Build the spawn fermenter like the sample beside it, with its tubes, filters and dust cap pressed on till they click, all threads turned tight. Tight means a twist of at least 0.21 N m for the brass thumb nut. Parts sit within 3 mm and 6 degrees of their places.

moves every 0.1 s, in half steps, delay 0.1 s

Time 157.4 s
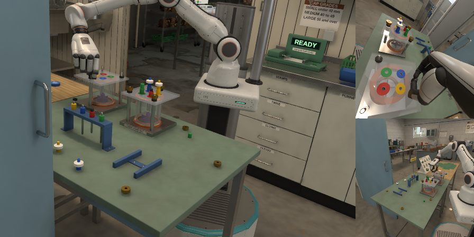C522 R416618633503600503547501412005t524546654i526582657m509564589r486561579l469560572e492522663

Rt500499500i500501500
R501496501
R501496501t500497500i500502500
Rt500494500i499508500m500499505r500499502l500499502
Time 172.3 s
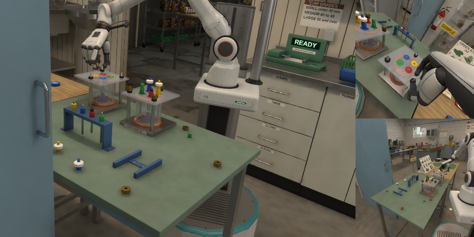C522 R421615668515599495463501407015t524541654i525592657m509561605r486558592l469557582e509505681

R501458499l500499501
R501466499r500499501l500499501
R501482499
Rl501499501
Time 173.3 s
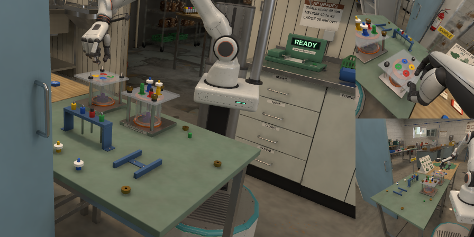C522 R420608668515599495463501407028t524534664i522603668m509561605r486557594l470555584e511504681

Rt499457506i501537503
Rt498474498
hold
hold
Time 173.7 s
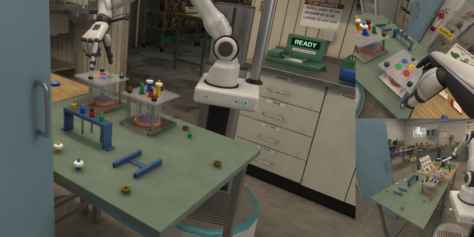C522 R420608668515599495463501407096t523488676i522648676m509561605r486557594l470555584e511504681

hold
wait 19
R501494499t500502501i500499500
R501464499t499513502i499494502
R501432499t500518502i500489502
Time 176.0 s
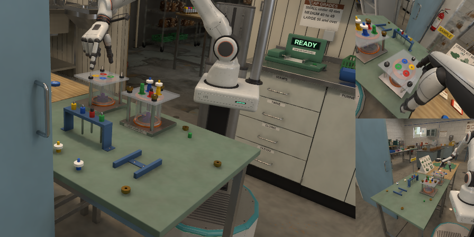C522 R420608668515599495463501407099t522485675i522648676m509561605r486557594l470555584e511504681

R501416499i500485501
R506416497501500499500t500509500i500488500
R521420484504506499500t500510499i500490499
R541426468508512500500t500511500i500489500
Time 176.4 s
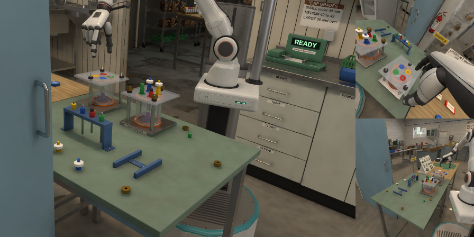C522 R421590668514599496462501407070t521504677i522630678m509561605r486557594l470555585e518498678

R567456452513516502500t500511500i500488500
R582490441517522504500t500511500i500487500
R589508435520524504500t500509500i500488500
R591510433520524504500t500509500i500488500
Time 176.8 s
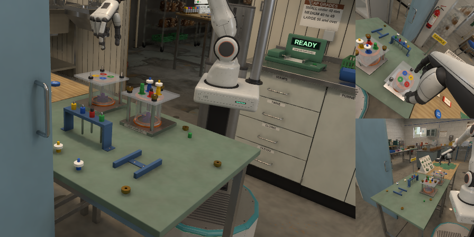C522 R435583657512599504449510415048t522519677i522615678m509561605r486557594l470555584e542486670

R592512432520524504500t500509500i500488500
R592510432518524505500t500509500i500488500
R589510435517524504500t500510500i500495500
R586510437517524504500t500504500i500495500
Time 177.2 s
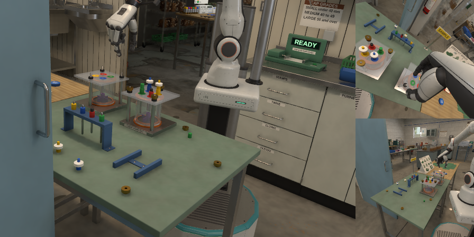C522 R455586644511598517434520428030t522530677i522600678m509561605r486557594l470555584e567483667

R585510439517524504500t500504500
R582510441517522504500i500498500
R578510443514522506500t500506499i500495499m500500498r500501498l500501498
R572508448511520509500t500501500i500499500m500500501r500501500l500501500
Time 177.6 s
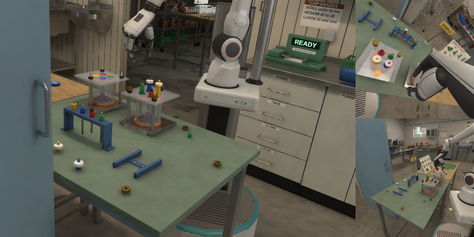C522 R473588631511595529422526443023t521535677i522597678m509561605r486557594l470555584e581485674

R572510451509520510500t500504499i500496499m500500499r500500499l500500499
R570510449508520512500t500499500i499501500m500501502r500499501l501500501
R570510449508520512500
R570510449509520513500r500500501
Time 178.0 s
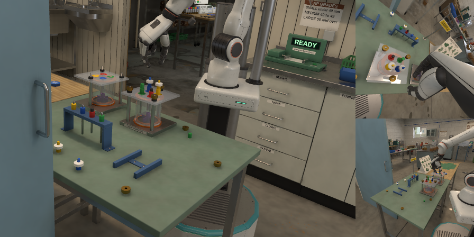C522 R489590621506594534412521458020t522537676i522595678m509562605r486557593l470556584e583486684

R569512451511520512500
R567512449509520510500
R572512448511522512500
R579514444512522513500
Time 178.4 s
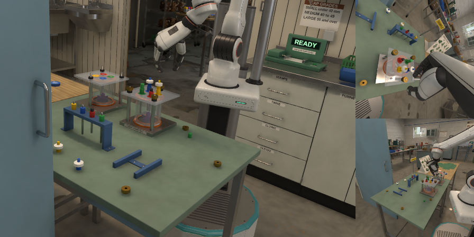C522 R503592610500591541405513472022t521536676i521596678m509562606r486557594l470556584e572485682

R582526441514522512500
R579542441512524510500
R564566452510522507500
R547588468507514505500
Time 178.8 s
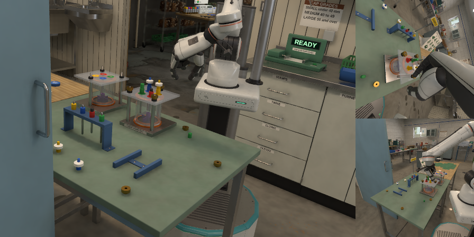C522 R520598598496587548401502489022t521536676i521596678m509562606r486557594l470556584e565483659

R525602486506508500500
R510610496
R501612501
R498610504497502497500
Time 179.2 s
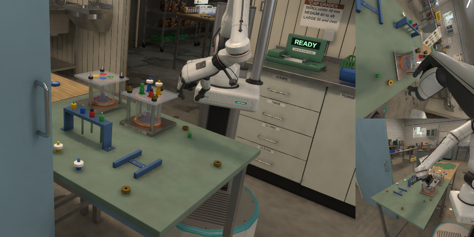C522 R525617595496585552400499493022t522536676i521596678m509562606r486557594l470556584e565487642

R498602504
R500588503
R499558501
R499526501
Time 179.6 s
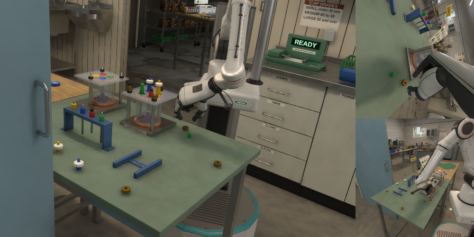C522 R525641596497585552400500494022t522536676i521596678m509562606r486557594l470556584e563495622

hold
R500498503
hold
hold
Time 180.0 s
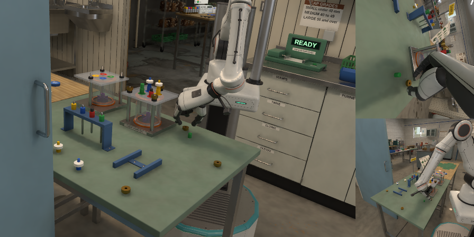C522 R525642596497586551400500494022t522536676i521596678m509562606r486557594l470556584e563495622

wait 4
R497500503
hold
hold
hold
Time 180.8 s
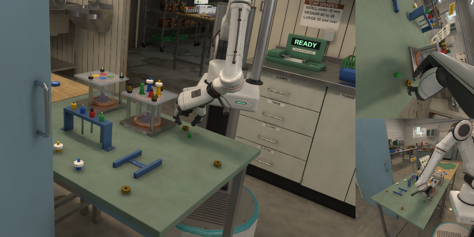C522 R525643596497586551400501494022t522536676i521596678m509562606r486557594l470556584e563495622

R500500503
R498504507
R497508508
R497508508
R498508507
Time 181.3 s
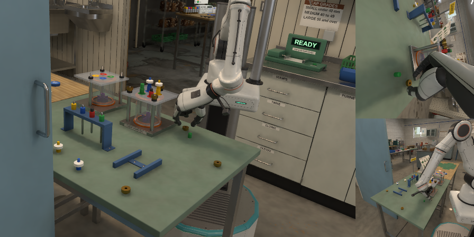C522 R525644597497586551400501494022t522536676i521596678m509562606r486557594l470556584e563496621

R498508507
R498508507500502500500
R498508507
R498510507
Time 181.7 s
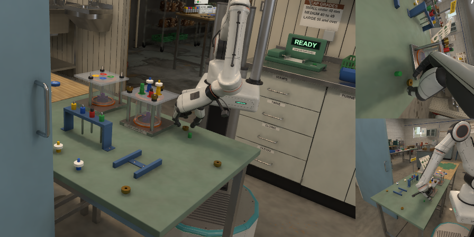C522 R524646598498586551400501495022t522536676i521596678m509562606r486557594l470556584e562496620

R500510508
R500508508
R500508506
R500506506
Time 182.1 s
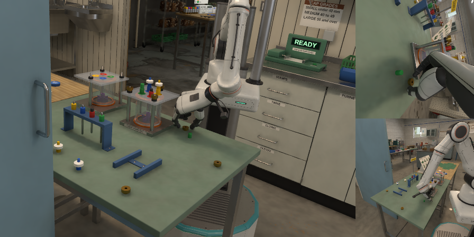C522 R524648600498586551400501495022t522536676i521596678m509562606r486557594l470556584e562497618

hold
hold
hold
Rt500505500i500496500
Rt500511500i501490500
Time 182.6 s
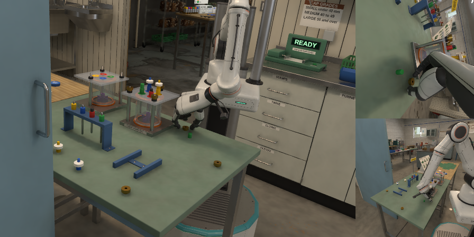C522 R524649600498586551400501495020t522537676i521596678m509562606r486557594l470556584e562497618

Rt500511500i501489500
Rt500502500i500498500m499500499
Rt500504498i500496498m500500496r500501497l500500498
Rt501505498i501495498m500499495r500500496l500500496
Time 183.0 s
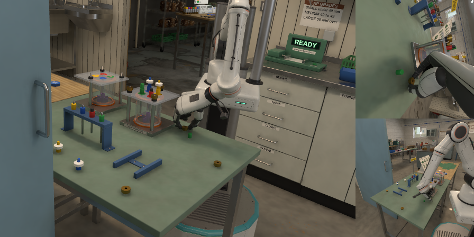C522 R524649600498586551400501495011t521543677i522589678m509562604r486557593l470556584e562497618

Ri500495499m500500495r500500496
Rt500505499m500500495r500500496l501501496
Rm500500496r500500496l501501497
Rm500500496r500500496l500501497
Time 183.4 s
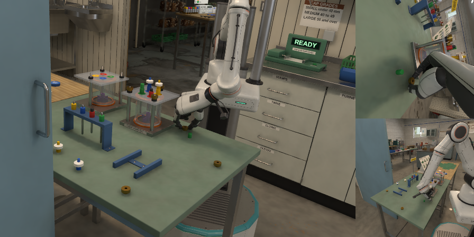C522 R524649600498586551400501495011t521544676i522589678m509562598r486557588l470557579e562497618

Rt500506499m500500496r499501496l500501497
R499490501
R499470501m500501497r499501497l500501498
R501448501i501495499m500501497r500502498
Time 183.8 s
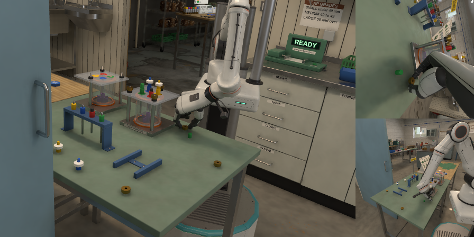C522 R524646600498586551400500495010t521544676i522589678m509563594r486558584l469558576e562496621

R501428501r500502498l500500499
R499414501t500507498i501493498m500500498r500502498l500500499
R499400501m500500498r500502498l500501498
R499394501t501508498i501491497r500501498
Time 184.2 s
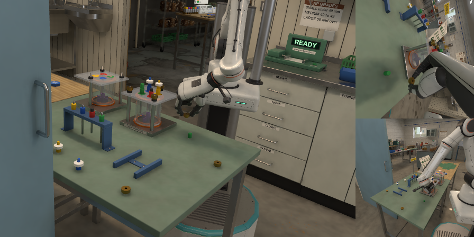C522 R524628599498586551400500495010t521545676i522589678m509564591r486560581l469559574e564488637

R496392504t501509498
R484398512m500500499l501500499
R465408524r499501499
R443426539503502500500
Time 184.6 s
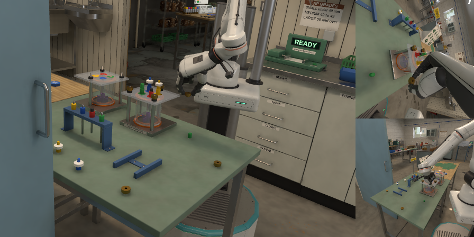C522 R521606602498586550400501495010t521545676i522588677m510564589r486561580l469559572e565484657

R424454550
R411476557503502500500
R408490560503504503500
R408494560
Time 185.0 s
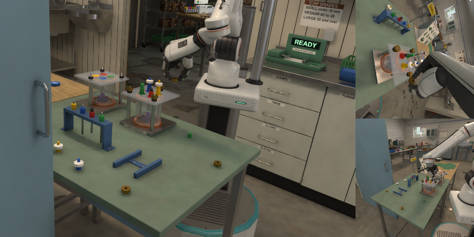C522 R503599613500586551400502498010t521545676i522588677m510564589r485561580l469559572e566483667

R408496560503502503500
R407494561
R405494560501502504500
R410494558
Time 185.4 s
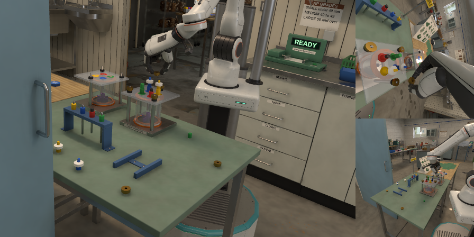C522 R483598626502586551400503500010t521545676i522588677m510564589r485561580l469559572e567483668

R410496558501502504500
R408496560501502504500
R408496560501502504500
R410496558
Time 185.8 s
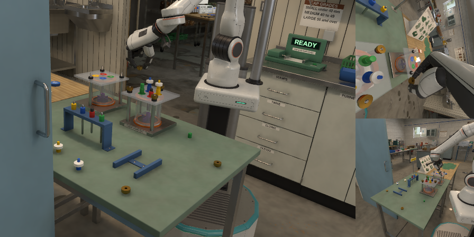C522 R464597639503586551400503502010t521545676i522588677m510564589r485561580l469559572e563483665

R408498560501502504500
R424514548
R452540530
R478542515
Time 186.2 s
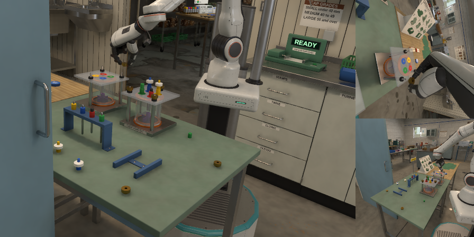C522 R448601649504586551400503504010t521545676i522588678m510564589r485561580l469559572e554484660

R494522505
R500504500
hold
hold
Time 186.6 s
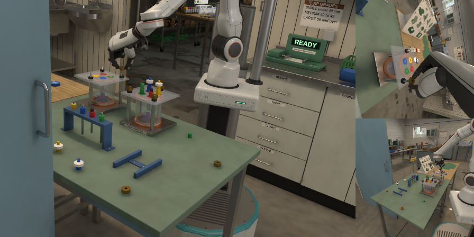C522 R447604649503586551400501503010t521545676i522588678m510564589r485561580l469559572e552484660

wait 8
R501500499
hold
hold
hold
R503500500
R504504502501500501500
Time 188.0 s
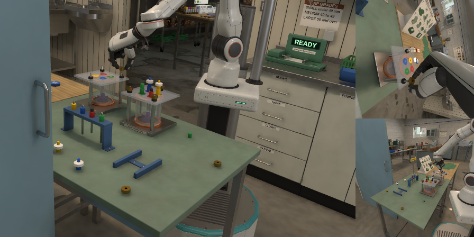C522 R447604649502586551400501503010t521545676i522588678m510564589r485561580l469559572e552484659

R503506503
R501506501
R500504500
hold
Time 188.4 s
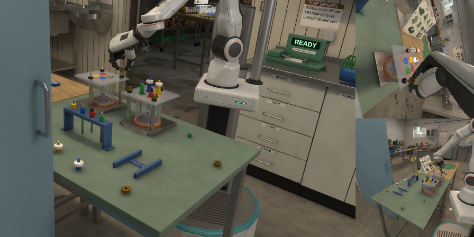C522 R447606649502586552400500503010t521545676i522588678m510564589r485561580l469559572e552485659

R501502499
R503502500
R501502501
R500502500
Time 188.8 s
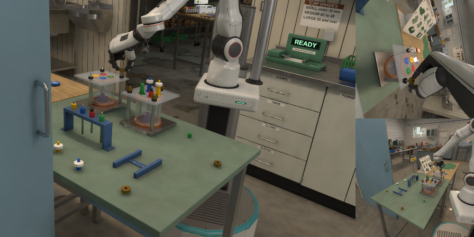C522 R448606649502586552400500503010t521545676i522588678m510564589r485561580l469559572e551485659

R500502500
R501502499
R503504500
R503506500
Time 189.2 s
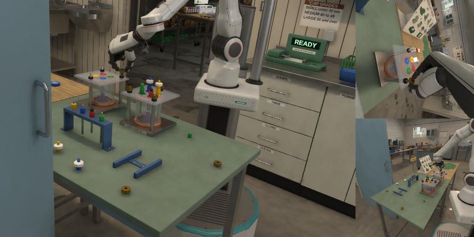C522 R448607649502585552400500503010t521545676i522589678m510564589r485561580l469559572e551485659

R500508500
R500510500
R500508500
R501504499
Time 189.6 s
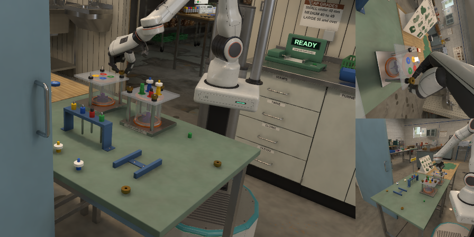C522 R447609649502585552400500503010t521545676i522589678m510564589r485561580l469559572e549485658

R501502499
R501502499
hold
R501498499
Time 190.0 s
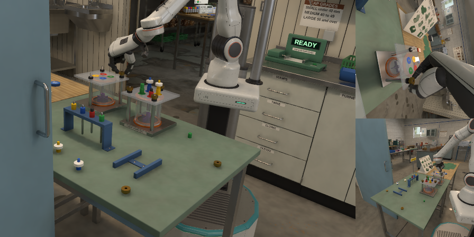C522 R448610649502586552400500503011t521544677i522590678m510564589r485561579l469560572e549485658

hold
R501498499
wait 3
Rt501506499i501494499
Rt500501500i500499500l500501500
Rt500499500i500501500l500500501
Rt500499500i500501500l500499500
Rt500498500i500502500l501499500
Rt500497500i500502500
Rt501494500i500505500m500500503r500499502l501500502
Ri500503500m500496506r500500505l501498505
Ri500502500m499498509r500498505l501498504
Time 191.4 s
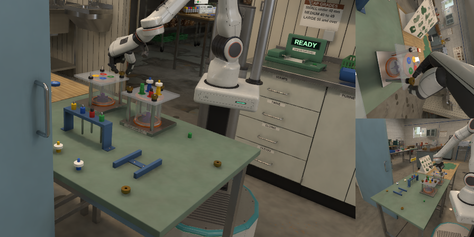C522 R448610649502586552400500503019t521539677i522595678m510563591r485561581l469559574e549485658

Ri500501500m500500505r500497509l501498507
R501498501497500500500m500500504l500500505
R501498504483500499500m500500503r500499506l500500504
R501496507470500500500r500500503l501500502
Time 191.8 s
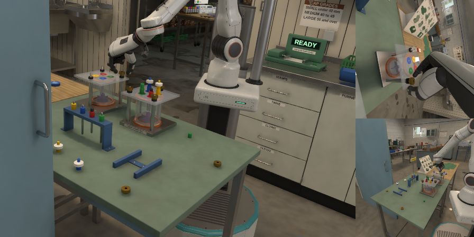C522 R448610649502587550400501503020t521537677i522596678m509561598r485558590l469557581e551485659

R501496510464500503500m500500503r500500503l501500502
R501496510463500501500m500500503l501500502
R502496509463500501500m500500503l501499501
R500496508464502503500m499501503l501499501
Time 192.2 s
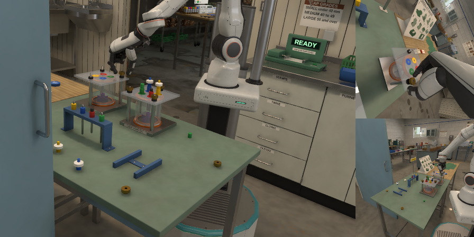C522 R448610650502597526400502503020t521537677i522597678m509561602r486558594l469556584e559483664

R501498507469502501500
R500498506472500502500m500501502
R500496506480500502500
hold
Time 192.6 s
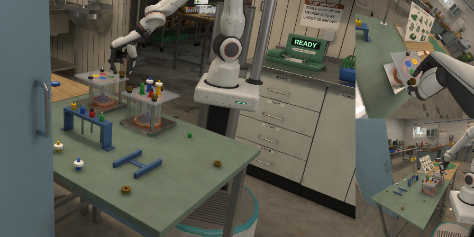C522 R447610650501600503400501503021t521537677i522597678m509561605r486557594l470556584e562483666

R500498500497500500500
R501500499499500501500
hold
hold
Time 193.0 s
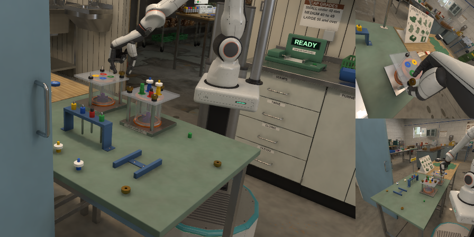C522 R447610650500600501400500503021t521537677i522597678m509562605r486557594l470556584e562483666

hold
Rt500505500i499495500
hold
Ri500494500
Rt500504500i501494500
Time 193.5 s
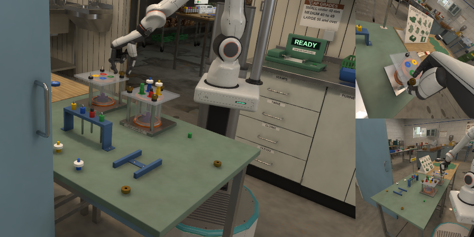C522 R447610650500600501400500503015t521541677i521593678m509562605r486557594l470556584e562483666

Rt500504500i501494500
Rt500499500i501494500
Rt500502499i500496499r500500499
R500500500t501507498i501493497m500500497r500500496l500500497
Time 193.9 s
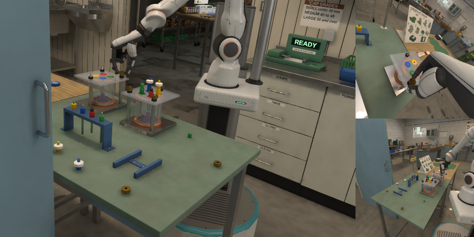C522 R447610650500600501400500503012t521542677i522588679m509562605r486557594l470556584e563483666

Rt501509498i501493497m500499495l501500496
Ri501492498m500500495r500500496l501501496
Rm500500495r500500496l501501496
Rm500500495r500500496
